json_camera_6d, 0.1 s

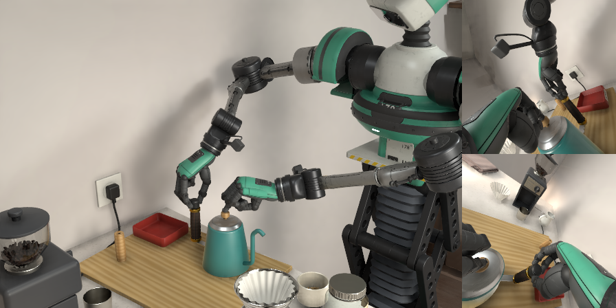R -95 123 1472, 2 93 37, -90 18 -40, 11, tips 15 34 122, 27 64 125, 5 57 122, -10 40 62, -21 40 56. L -8 138 1398, -64 70 32, 77 61 18, 0, tips 21 -44 80, 17 -51 125, 6 -44 75, -10 -40 66, -22 -39 60. Base. Camera 811, -1 -93 -37
{"right": {"position": [-0.095, 0.123, 1.472], "rotation": [0.439, 0.325, -0.838, -0.898, 0.179, -0.402], "gripper": 0.011, "thumb": [0.015, 0.034, 0.122], "index": [0.027, 0.064, 0.125], "middle": [0.005, 0.057, 0.122], "ring": [-0.010, 0.040, 0.062], "little": [-0.021, 0.040, 0.056]}, "left": {"position": [-0.008, 0.138, 1.398], "rotation": [0.067, -0.361, 0.930, 0.768, 0.614, 0.183], "gripper": 0.000, "thumb": [0.021, -0.044, 0.080], "index": [0.017, -0.051, 0.125], "middle": [0.006, -0.044, 0.075], "ring": [-0.010, -0.040, 0.066], "little": [-0.022, -0.039, 0.060]}, "base": [0.000, 0.000, 0.000]}

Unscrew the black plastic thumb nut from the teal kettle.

{"right": {"position": [-0.095, 0.123, 1.470], "rotation": [0.772, 0.214, -0.599, -0.635, 0.300, -0.712], "gripper": 0.000, "thumb": [0.019, 0.062, 0.109], "index": [0.021, 0.046, 0.119], "middle": [0.006, 0.048, 0.118], "ring": [-0.010, 0.040, 0.059], "little": [-0.021, 0.039, 0.054]}, "left": {"position": [-0.008, 0.146, 1.400], "rotation": [0.068, -0.362, 0.930, 0.774, 0.607, 0.180], "gripper": 0.000, "thumb": [0.021, -0.045, 0.080], "index": [0.017, -0.049, 0.124], "middle": [0.006, -0.043, 0.075], "ring": [-0.010, -0.040, 0.067], "little": [-0.022, -0.039, 0.059]}, "base": [0.000, 0.000, 0.000]}
